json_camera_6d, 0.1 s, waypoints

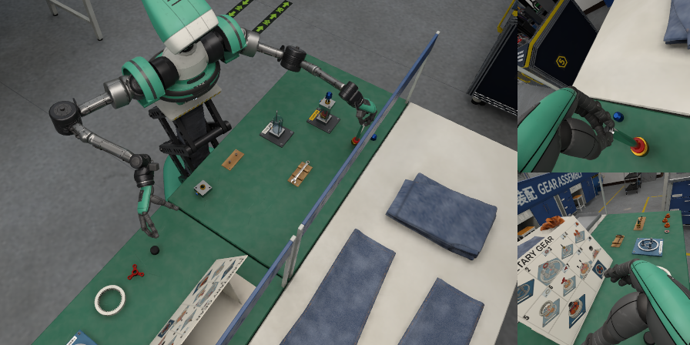R -319 167 1442, 64 67 37, -50 73 -46, 96, tips 15 -12 123, 21 106 124, 4 106 125, -13 107 122, -28 104 102. L 456 -218 1829, -2 54 84, -98 15 -12, 0, tips 14 -39 123, 24 -57 126, 6 -49 123, -10 -43 56, -22 -42 51. Base. Camera 1574, 2 -55 -84
{"right": {"position": [-0.319, 0.167, 1.442], "rotation": [0.584, -0.113, -0.804, -0.496, 0.734, -0.464], "gripper": 0.096, "thumb": [0.015, -0.012, 0.123], "index": [0.021, 0.106, 0.124], "middle": [0.004, 0.106, 0.125], "ring": [-0.013, 0.107, 0.122], "little": [-0.028, 0.104, 0.102]}, "left": {"position": [0.456, -0.218, 1.829], "rotation": [0.192, 0.826, -0.530, -0.981, 0.153, -0.118], "gripper": 0.000, "thumb": [0.014, -0.039, 0.123], "index": [0.024, -0.057, 0.126], "middle": [0.006, -0.049, 0.123], "ring": [-0.010, -0.043, 0.056], "little": [-0.022, -0.042, 0.051]}, "base": [0.000, 0.000, 0.000]}

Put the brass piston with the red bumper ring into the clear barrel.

{"right": {"position": [-0.320, 0.165, 1.443], "rotation": [0.584, -0.112, -0.804, -0.496, 0.735, -0.462], "gripper": 0.096, "thumb": [0.015, -0.012, 0.123], "index": [0.021, 0.106, 0.124], "middle": [0.004, 0.106, 0.125], "ring": [-0.013, 0.107, 0.122], "little": [-0.028, 0.104, 0.102]}, "left": {"position": [0.456, -0.220, 1.828], "rotation": [0.192, 0.825, -0.531, -0.981, 0.153, -0.118], "gripper": 0.000, "thumb": [0.018, -0.053, 0.119], "index": [0.021, -0.042, 0.121], "middle": [0.006, -0.050, 0.124], "ring": [-0.010, -0.043, 0.056], "little": [-0.021, -0.041, 0.051]}, "base": [-0.017, 0.010, 0.037]}
